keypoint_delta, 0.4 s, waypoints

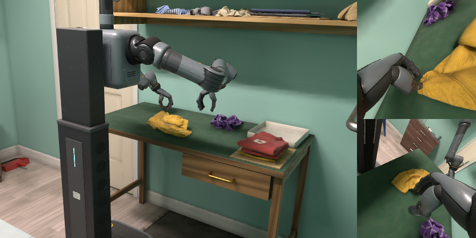R 164 484 1809, 1 100 1, -90 1 43, 43, tips 17 17 123, 26 77 125, 6 77 124, -15 78 121. L -66 597 2196, 0 100 1, -98 0 -22, 15, tips 17 -31 124, 25 -63 125, 6 -62 124, -14 -62 121. Base. Camera 637, 1 29 96, 100 -3 0

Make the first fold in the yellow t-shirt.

R457506508499501511501501491t500500500i500498500m500499500r500499500 L498492496489501498512501503t500507500i501493500m500492500r499492500
